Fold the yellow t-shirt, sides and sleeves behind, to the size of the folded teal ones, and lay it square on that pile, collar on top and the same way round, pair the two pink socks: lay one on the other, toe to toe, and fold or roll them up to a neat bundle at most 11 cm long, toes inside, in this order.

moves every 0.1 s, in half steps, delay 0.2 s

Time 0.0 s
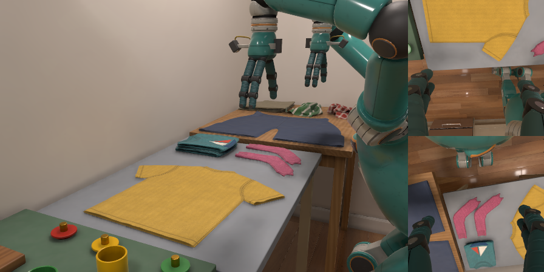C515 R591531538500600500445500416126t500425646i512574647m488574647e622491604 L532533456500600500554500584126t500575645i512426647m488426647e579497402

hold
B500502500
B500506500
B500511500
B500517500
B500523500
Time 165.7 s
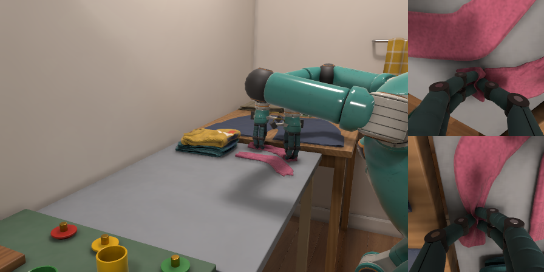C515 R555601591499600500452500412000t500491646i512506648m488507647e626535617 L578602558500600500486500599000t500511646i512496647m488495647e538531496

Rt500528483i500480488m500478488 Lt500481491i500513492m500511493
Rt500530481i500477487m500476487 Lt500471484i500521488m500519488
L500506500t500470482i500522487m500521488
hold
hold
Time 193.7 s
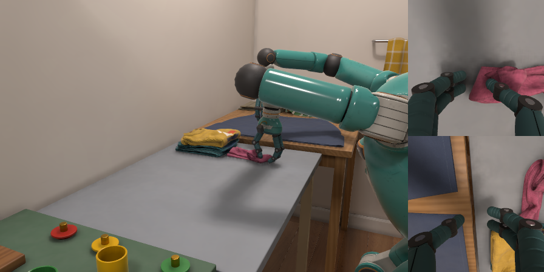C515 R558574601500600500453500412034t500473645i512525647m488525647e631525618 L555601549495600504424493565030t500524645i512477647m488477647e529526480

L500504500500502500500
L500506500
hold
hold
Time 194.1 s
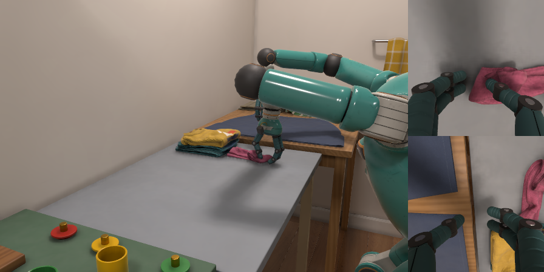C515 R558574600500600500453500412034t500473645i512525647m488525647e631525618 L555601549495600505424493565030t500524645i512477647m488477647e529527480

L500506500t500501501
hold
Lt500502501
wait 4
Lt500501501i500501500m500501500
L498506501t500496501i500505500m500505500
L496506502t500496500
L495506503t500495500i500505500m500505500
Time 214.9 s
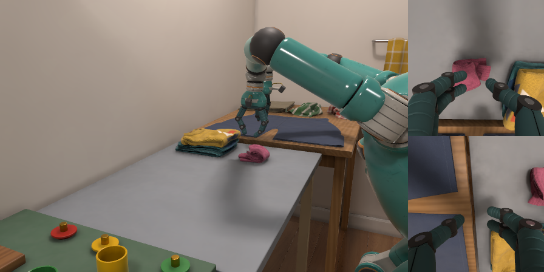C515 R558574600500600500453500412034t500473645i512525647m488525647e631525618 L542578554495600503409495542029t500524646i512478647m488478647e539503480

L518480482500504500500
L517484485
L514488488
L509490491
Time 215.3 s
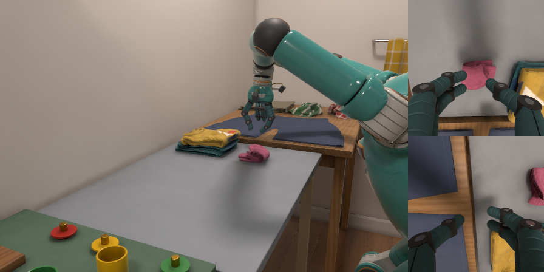C515 R558574601500600500453500412034t500473645i512525647m488525647e631525618 L546573550494600503411493544029t500524646i512478647m488478647e540498476

hold
hold
L500500500500502500500
hold
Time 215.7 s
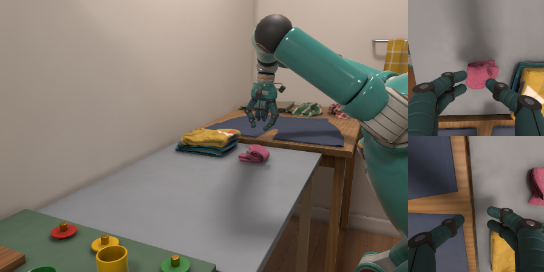C515 R558574601500600500453500412034t500473645i512525647m488525647e631525618 L548571548494600503411493545029t500524646i512478647m488478647e541497474

hold
L499502503499498498500t500504500i500495500m500496500
L499506507498498496500t500512500i500487500m500487500
L498510510496498493500t500517500i500483500m500483500
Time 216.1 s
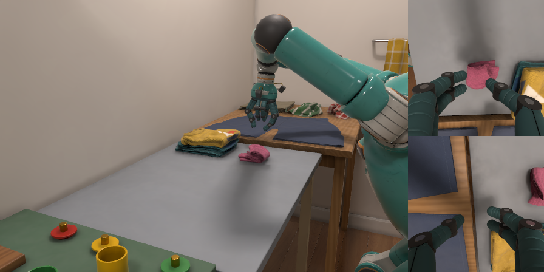C515 R558574601500600500453500412034t500473645i512525647m488525647e631525618 L548571548494600503411493545029t500524646i512478647m488478647e541497474

L499512512497498490500t500513500
L498516514496496488500
L496520515495496489500
L496522515494496487500
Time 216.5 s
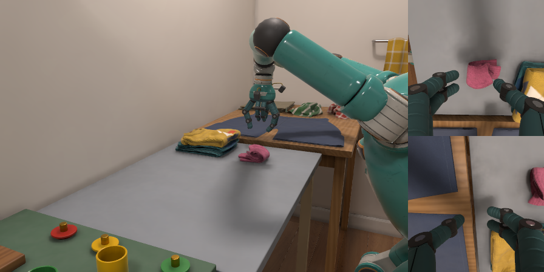C515 R558574601500600500453500412034t500473645i512525647m488525647e631525618 L548573549498600501410498544057t500538646i512464647m488464647e540499476

L496522515496494487500
L496524515496494487500
L497524513496496487500
L498526510496496487500
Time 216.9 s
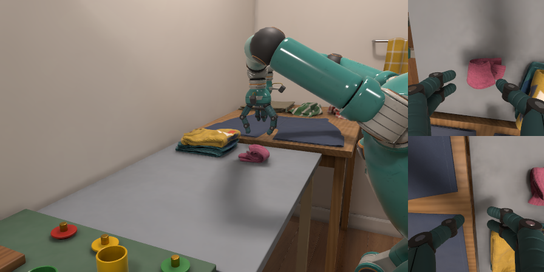C515 R558574601500600500453500412034t500473645i512525647m488525647e631525618 L548577553508600497409508540062t500540646i512461647m488461647e539505481

L497526508494496487500
L497526508494496487500
L499526507496494487500
L497522504496496488500
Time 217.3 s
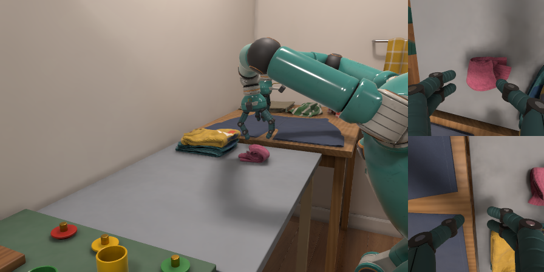C515 R558574600500600500453500412034t500473645i512525647m488525647e631525618 L547583555518598493409519537062t500540646i512461647m488461647e538511486

L498520501496496491500
L500514500496498493500
L500510500498498496500
hold
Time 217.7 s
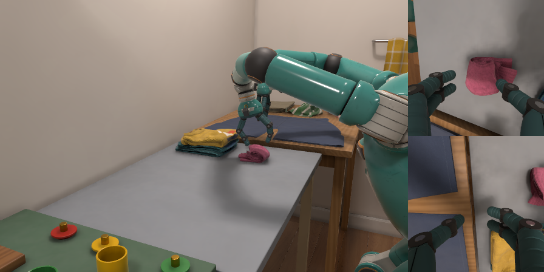C515 R558574600500600500453500412034t500473645i512525647m488525647e631525618 L547588556526596490410528533062t500540646i512461647m488461647e537517488

hold
hold
L500504500
L500508500
L500516500499500498500
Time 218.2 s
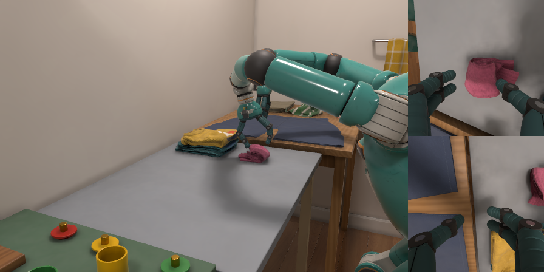C515 R558574601500600500453500412034t500473645i512525647m488525647e631525618 L547589556528595490410530532062t500540646i512461647m488461647e536518489

L500520500
L500520500
L500520500
L500522500
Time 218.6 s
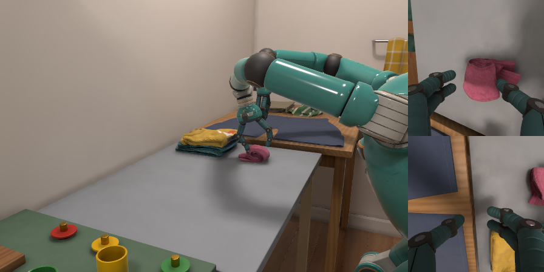C515 R558574601500600500453500412034t500473645i512525647m488525647e631525618 L547592556529595490410531532062t500540646i512461647m488461647e536520489

L500522500
L500516500
L500512500
hold
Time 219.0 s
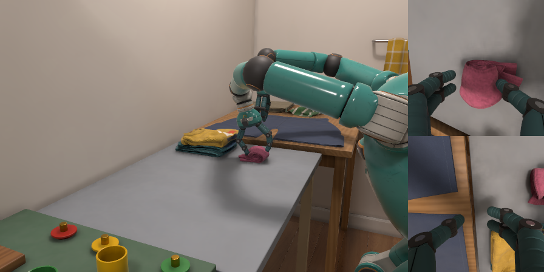C515 R558574601500600500453500412034t500473645i512525647m488525647e631525618 L547596556529595490410531532062t500540646i512461647m488461647e536522490

hold
Lt500501500
hold
Lt500496500i500504500m500504500
L496500500499502498500t500488500i500512500m500512500
L492502502500502496500t500488500i500512500m500512500
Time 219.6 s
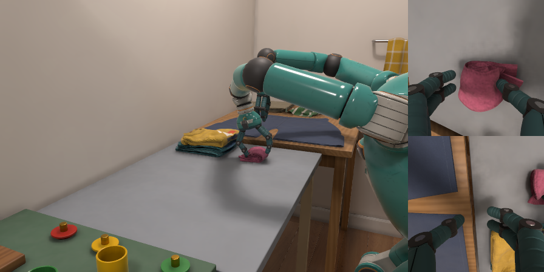C515 R558574601500600500453500412034t500473645i512525647m488525647e631525618 L547598556529595490410531532063t500541646i512461647m488461647e535523490

L493502504499500494500t500495500i500503500m500503500
L492502502496500493500t500490498i500507499m500507499
L492500502496500493500t500479493i500516496m500516496
L493500504498500492500t500471489i500524493m500524493
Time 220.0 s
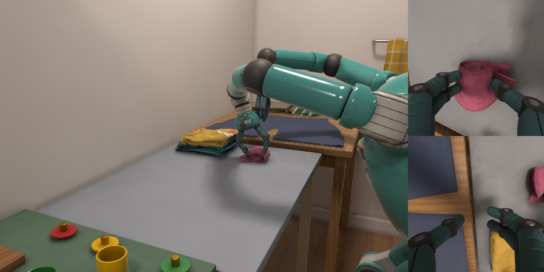C515 R558574601500600500453500412034t500473645i512525647m488525647e631525618 L546598556531594489411533533043t500530646i512471647m488471647e535525491

L493500504497500490500t500478491
L492502502496500488500t500491498i500510498m500510498
L493500504496500488500t500501503i500502501m500503501
L493502504495500489500t500504504i500500502m500501502
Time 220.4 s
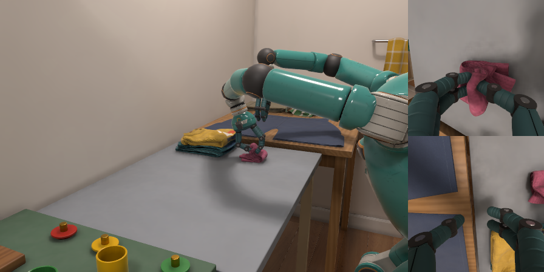C515 R558574601500600500453500412034t500473645i512525647m488525647e631525618 L545598557537592487414539532004t500508638i512488642m488487642e536528493

Lt500504503m500500501
Lt500504503i500499501m500500501
Lt500503502i500499501m500499501
Lt500503502
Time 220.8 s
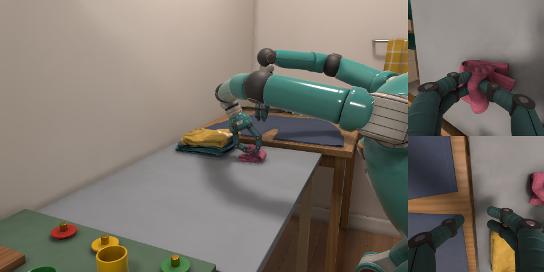C515 R558574601500600500453500412034t500473645i512525647m488525647e631525618 L543598557543589484417546530008t500511642i512487644m488487645e537532496

Li500499501
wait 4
Lt500501501m500499501
L500496500
L500494500
L498492501501502502500
L498490501502502504500m500501500
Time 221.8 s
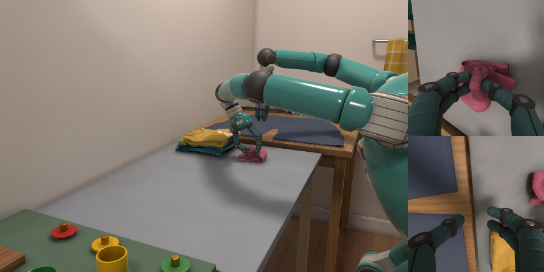C515 R558574601500600500453500412034t500473645i512525647m488525647e631525618 L543597557543589484417546530014t500516645i512485646m488484647e537532496

L496490502502502504500
L496490502502502504500
L496494502503502505500
L494494501504500507500
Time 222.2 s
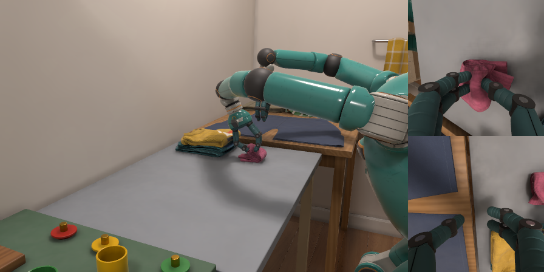C515 R558574601500600500453500412034t500473645i512525647m488525647e631525618 L543596558541590485416544532014t500516646i512485646m488485647e537530495

L492496502502500508500
L490496503502502508500
L488496504504502507500
L487496504504502507500
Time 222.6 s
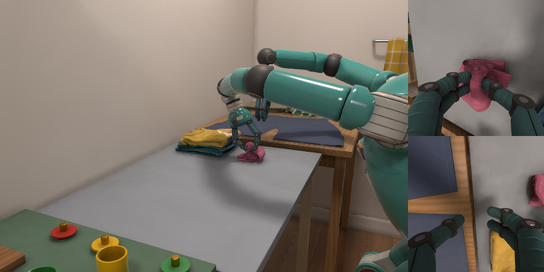C515 R558574600500600500453500412034t500473645i512525647m488525647e631525618 L541595558536592486414539533014t500516646i512485646m488485647e537528495

L488498504502500508500
L493500504501500506500
hold
L498500501
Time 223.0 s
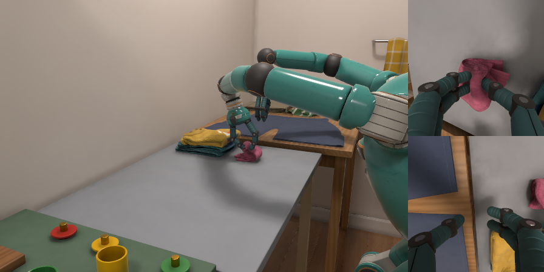C515 R558574601500600500453500412034t500473645i512525647m488525647e631525618 L539594559531594487412534535014t500516646i512485646m488485647e537527495

Le502492499
hold
L500500500
Lt500497499i500502500m500502499
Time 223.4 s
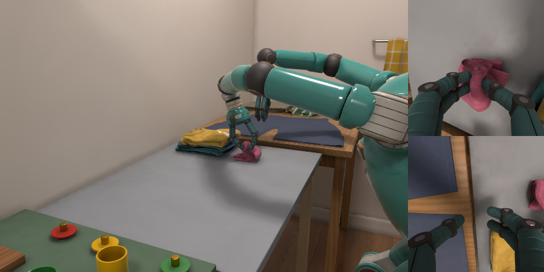C515 R558574601500600500453500412034t500473645i512525647m488525647e631525618 L538594559530594488412533535014t500516646i512485646m488485647e538526495

Lt500489496i500509498m500509497
Lt500479490i500516494m500516493
Lt500474485i500521490m500521490
Li500519491m500520491
Lt500478487
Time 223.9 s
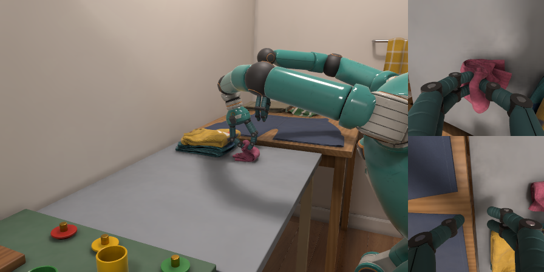C515 R558574601500600500453500412034t500473645i512525647m488525647e631525618 L538594559531594487412533535003t500510643i512490645m488489645e538526495

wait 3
L502498499
L504494498501500502500
L507490496
L509488496502500504500
L513488496502500504500
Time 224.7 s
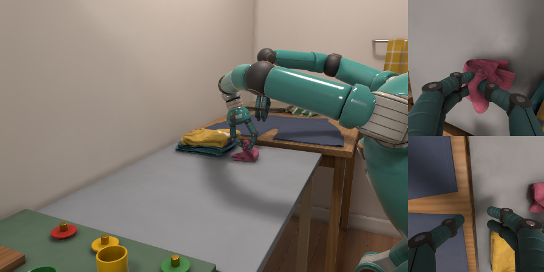C515 R558574601500600500453500412034t500473645i512525647m488525647e631525618 L539594559530595488412533535001t500509643i512491645m488490645e538525494

L515486495503500505500
L514486493503502505500
L516486492503500505500
L519488493503500505500
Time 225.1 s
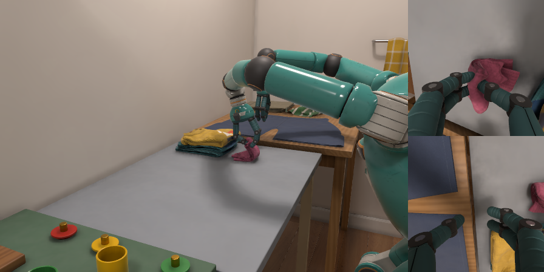C515 R558574601500600500453500412034t500473645i512525647m488525647e631525618 L541591558527596489411530535001t500509643i512491645m488490645e537522492

L519486493504500507500
L519488493504500507500
L519490493504500509500e506468490
L523490493503500510500e509466487
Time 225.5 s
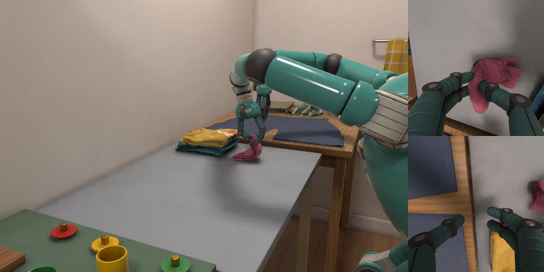C515 R558574601500600500453500412034t500473645i512525647m488525647e631525618 L545588556523597491410525536001t500509643i512491645m488490645e537517488

L527488491504500512500
L524492490504500512500
L522492491504500509500
L521494492504500507500
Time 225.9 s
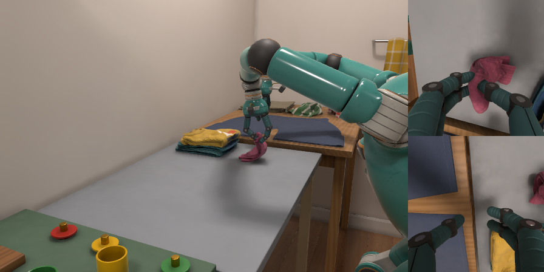C515 R558574601500600500453500412034t500473645i512525647m488525647e631525618 L550586554516599494409517537001t500509643i512491645m488490645e538510486

L521494492504500507500
L519494493503500505500
L515496495502500504500
L513498496
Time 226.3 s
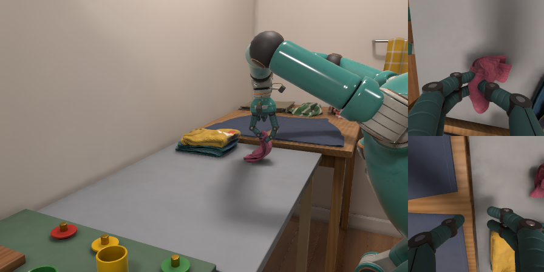C515 R558574601500600500453500412034t500473645i512525647m488525647e631525618 L554585552509600497408510537001t500509643i512491645m488491645e539506483

L512498496501500502500
L507498496
L504498498
L502500499
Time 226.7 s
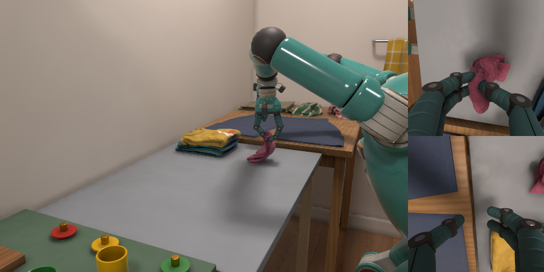C515 R558574601500600500453500412034t500473645i512525647m488525647e631525618 L557584551507600498408508537001t500509643i512491645m488491645e540504482

hold
hold
L500500500499500498500
L496502502496500493500
L494502501494500487500
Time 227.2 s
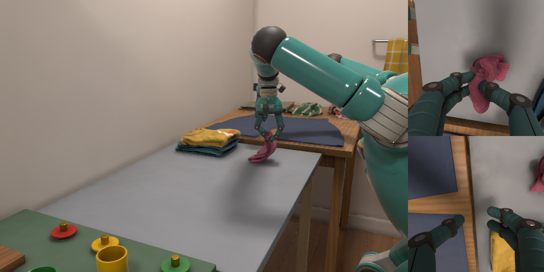C515 R558574601500600500453500412034t500473645i512525647m488525647e631525618 L558584551507600498408508537001t500509643i512491645m488491645e540503482

L492502502492500484500
L490502503492500479500
L488502504491500478500
L488502504491500478500
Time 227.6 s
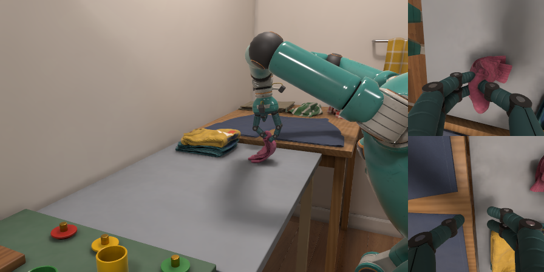C515 R558574601500600500453500412034t500473645i512525647m488525647e631525618 L556584551517598493409518537001t500509643i512491645m488491645e539507483

L489504505492500479500
L489506505492500479500
L488504504493500481500
L488504504491500482500
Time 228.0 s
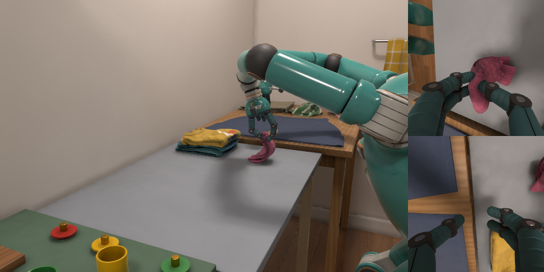C515 R558574601500600500453500412034t500473645i512525647m488525647e631525618 L554585552532594487413535535001t500509643i512491645m488490645e537514486

L488506504491500482500
L487508504493500481500t500478487
L487508504493500481500
L487506504494500483500i500519491
